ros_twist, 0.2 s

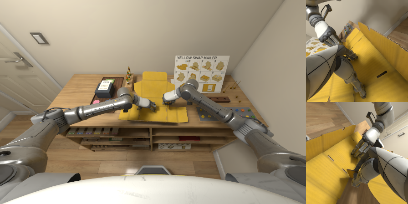R 581 -107 57, 22 1 -98, -2 100 0, 0, tips 17 34 121, 21 48 120, 7 48 68, -11 47 60. L 560 50 15, 21 -7 -98, 3 100 -7, 104, tips 8 14 131, 26 -108 136, 7 -113 135, -11 -113 131. Base. Head 0 52. Camera 126 0 667, 62 0 -79, 0 -100 0

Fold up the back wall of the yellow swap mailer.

right_twist: {linear: {x: -0.048, y: -0.003, z: -0.043}, angular: {x: 0.01, y: -0.18, z: -0.01}}
right_gripper: {position: 0.000}
right_thumb: {thumb_x: -0.005, thumb_y: 0.001, thumb_z: 0.004}
right_index: {index_x: 0.000, index_y: 0.000, index_z: 0.000}
right_middle: {middle_x: 0.000, middle_y: 0.000, middle_z: 0.000}
right_ring: {ring_x: 0.000, ring_y: 0.000, ring_z: 0.000}
left_twist: {linear: {x: 0.000, y: 0.000, z: 0.000}, angular: {x: 0.00, y: 0.00, z: 0.00}}
left_gripper: {position: 0.093}
left_thumb: {thumb_x: 0.000, thumb_y: 0.000, thumb_z: 0.000}
left_index: {index_x: -0.007, index_y: 0.000, index_z: 0.000}
left_middle: {middle_x: 0.000, middle_y: 0.000, middle_z: 0.000}
left_ring: {ring_x: 0.000, ring_y: 0.000, ring_z: 0.000}
cmd_vel: {linear: {x: 0.000, y: 0.000}, angular: {z: 0.00}}
head: {pan: 0.00, tilt: 0.00}
